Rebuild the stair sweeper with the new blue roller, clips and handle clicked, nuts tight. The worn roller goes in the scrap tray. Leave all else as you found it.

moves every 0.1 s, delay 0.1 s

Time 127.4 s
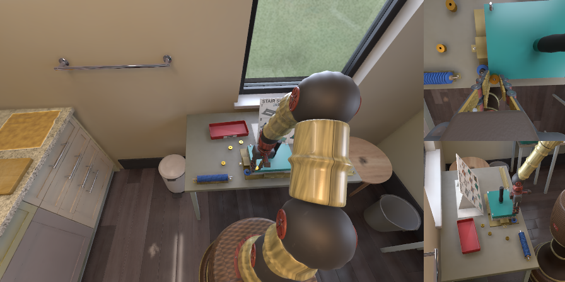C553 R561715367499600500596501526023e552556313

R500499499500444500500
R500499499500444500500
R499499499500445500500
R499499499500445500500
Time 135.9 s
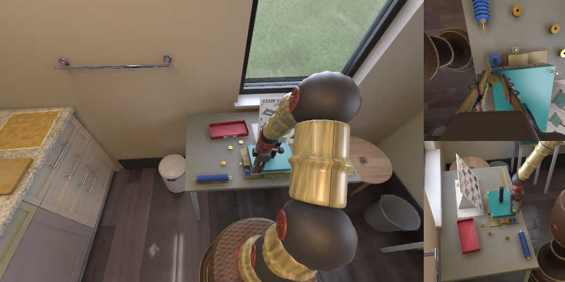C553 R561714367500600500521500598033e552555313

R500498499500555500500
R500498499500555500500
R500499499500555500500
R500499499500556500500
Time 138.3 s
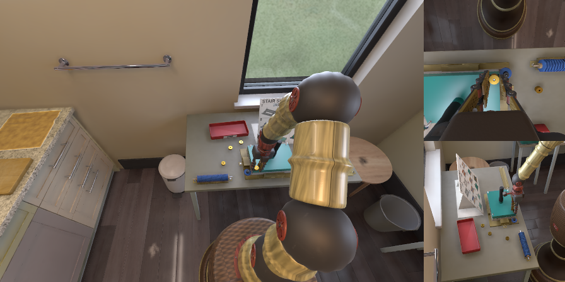C553 R561714367500600500400500493024e552555313

hold
hold
R500498499500477500490
R500498499500455500500
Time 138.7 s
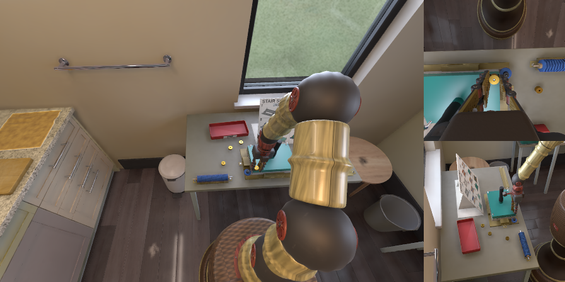C553 R561714367500600500402500480023e552555313

R500498499501447500500
R500498500501446500500
R500498500500446500500
R500498500500446500500
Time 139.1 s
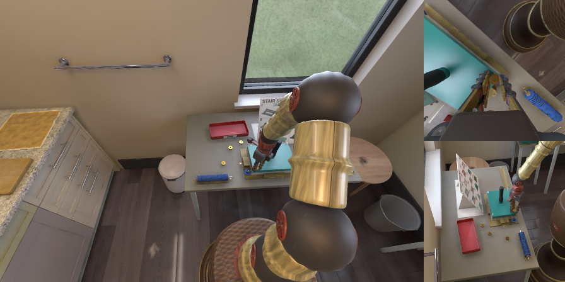C553 R561714367500600500446500416023e552555313

R500498499500446500500
R500498499500446500500
R499498499500446500500
R499498499500446500500
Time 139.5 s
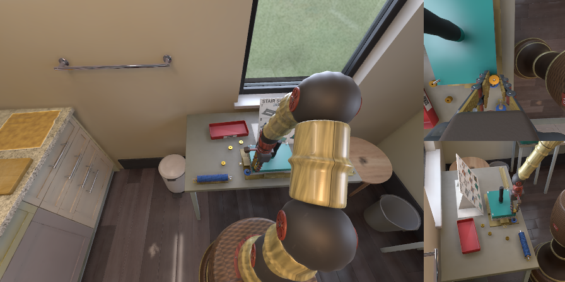C553 R561714367500600500524500403023e552555313

R499498499500446500500
R500498498500446500500
R500498498500446500500
R500498498500446500500
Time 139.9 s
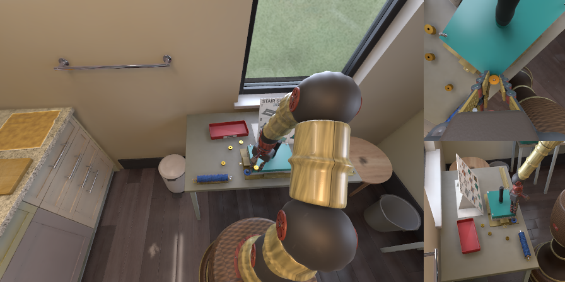C553 R561714367500600500587500450023e552555313

R499498499500446500500
R499498499500446500500
R499498499500446500500
R499498498500446500500
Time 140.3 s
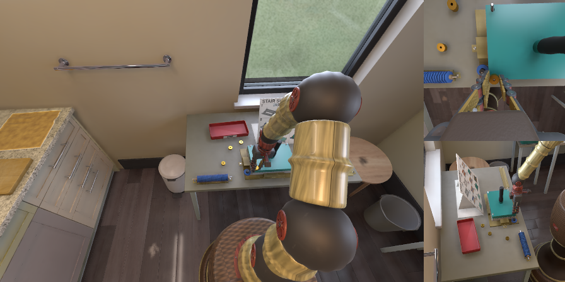C553 R561714367500600500596500528023e552555313

R499498498500445500500
R500499499500445500500
R500499499500446500500
R500498499500450500500
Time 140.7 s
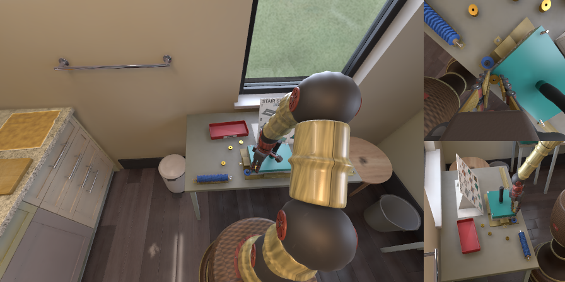C553 R561714367500600499545501589023e552555313

R500496499500469500500
R500495499500489500500
hold
R500497498
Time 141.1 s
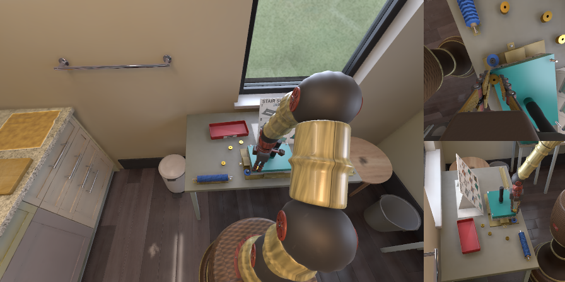C553 R561713367500600499519501598023e552555312

hold
hold
R499491499
R498484499500501500500
R490482501500506500500
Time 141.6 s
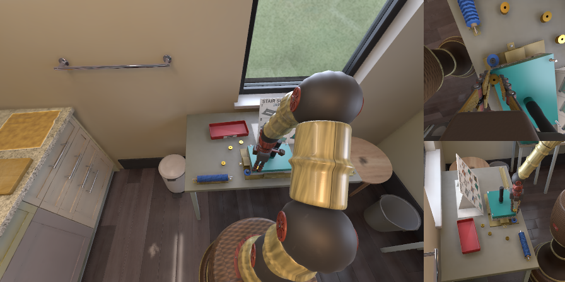C553 R561711367500600499520501598023e551553310

R480487504500513500500
R467498508500517500500
R458509510500518500500
R455515510501518500500
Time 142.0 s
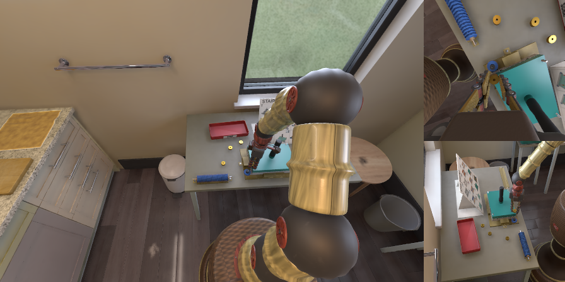C553 R550708370500600499538501592023e545553312

R455516511501519501500
R456516510501519501500
R456516510501518501500
R456516510501518501500
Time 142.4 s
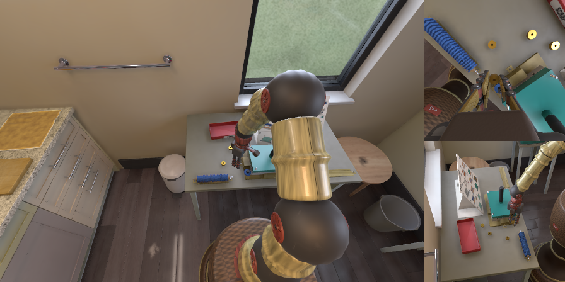C553 R531716374501600500562500578023e535559319

R456516510500519502500
R457516509500519502500
R460516509500519501500
R466516508501519501500
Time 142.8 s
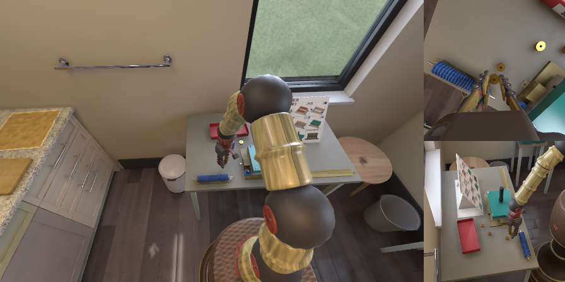C553 R513723379500600499582500558023e525566325

R475516506501518501500
R486514503501516501500
R495512501500514501500
R499509500500508501500
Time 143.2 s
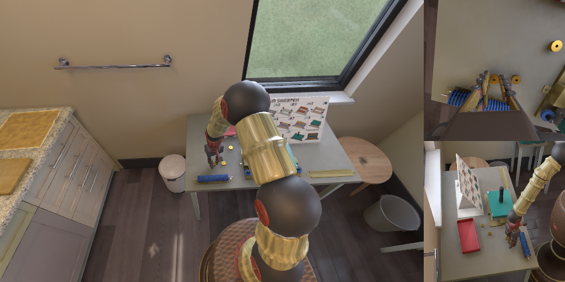C553 R503730381500600500594500535023e520572329

R501507499
hold
R501500499
hold
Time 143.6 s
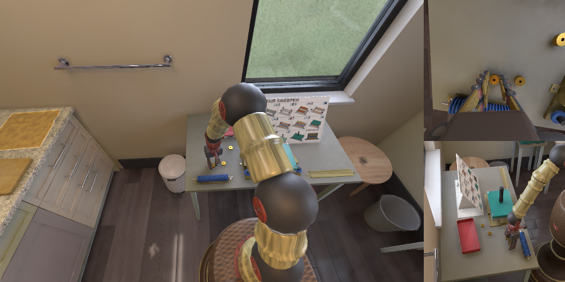C553 R503733381500600500595500531023e520573330

hold
R501498500
hold
hold
hold
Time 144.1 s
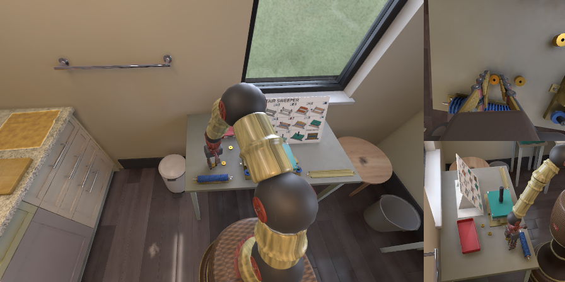C553 R503733381500600500595500531023e520573330

R501499499500500500512
hold
hold
hold
hold
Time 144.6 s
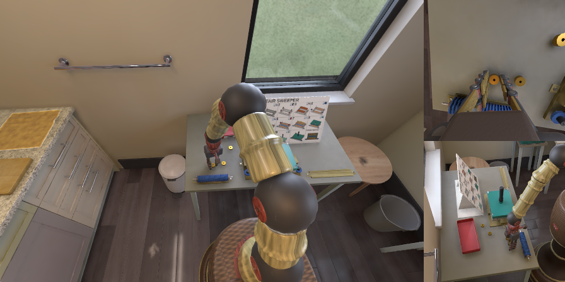C553 R503733381500600500595500531035e520573330

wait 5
R502498499
hold
R502498500
hold
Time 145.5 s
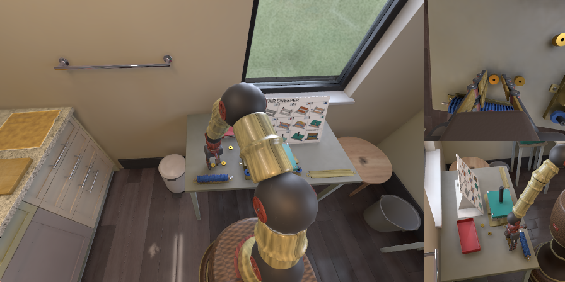C553 R503733381500600500595500531035e520573330

hold
R501491499500501500515
R504482499
R513472499501501500500
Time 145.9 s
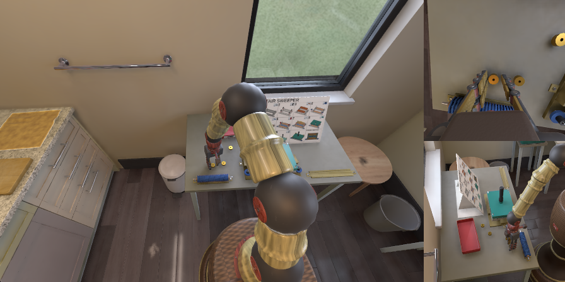C553 R503731381500600500595500530035e521571328

R525467500500502500500
R534465502500503500500
R541467503500504500500
R543467503
